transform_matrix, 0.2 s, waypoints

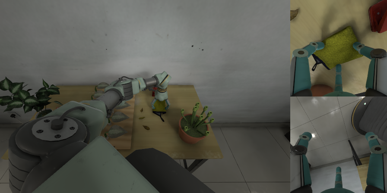R 251 -432 200, 0 0 -100, 17 99 0, 142, tips 0 -82 147, 71 41 147, -71 41 147. L 588 335 20, 0 1 -100, 80 59 0, 84, tips 0 50 147, 43 -25 146, -43 -25 147. Base. Head 40 46. Camera 85 50 703, 53 45 -72, 64 -77 0
right matrix: -0.986 0.165 0.002 0.251 0.165 0.986 0.004 -0.432 -0.001 0.004 -1.000 0.200; gripper: 0.142; thumb: 0.000 -0.082 0.147; index: 0.071 0.041 0.147; middle: -0.071 0.041 0.147
left matrix: -0.595 0.804 -0.001 0.588 0.804 0.595 0.006 0.335 0.005 0.002 -1.000 0.020; gripper: 0.084; thumb: 0.000 0.050 0.147; index: 0.043 -0.025 0.146; middle: -0.043 -0.025 0.147
base: 0.000 0.000 0.000
head: 0.698 0.806

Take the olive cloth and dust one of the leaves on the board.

right matrix: -0.986 0.165 0.001 0.251 0.165 0.986 0.003 -0.431 0.000 0.003 -1.000 0.200
left matrix: -0.594 0.804 -0.002 0.588 0.804 0.594 0.004 0.335 0.004 0.001 -1.000 0.018; gripper: 0.074; thumb: 0.000 0.045 0.147; index: 0.039 -0.023 0.146; middle: -0.039 -0.023 0.147
